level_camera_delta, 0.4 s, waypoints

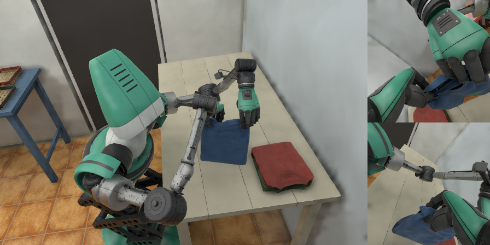R 28 686 788, 1 100 7, 26 -7 96, 4, tips 15 39 123, 23 57 126, 4 57 125, -13 53 123, -28 52 109. L 154 687 768, -2 99 -10, 5 10 99, 0, tips 14 -41 123, 16 -57 126, 3 -54 125, -12 -49 121, -27 -50 109. Base. Camera 1751, -7 65 76, 99 11 0

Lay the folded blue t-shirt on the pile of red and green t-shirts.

R622494572522498485496t503526488i497483493m501491496r500498499l500500500 L624498598497475494500t504473487i503520492m501507496r500499500l500500500 B500500500
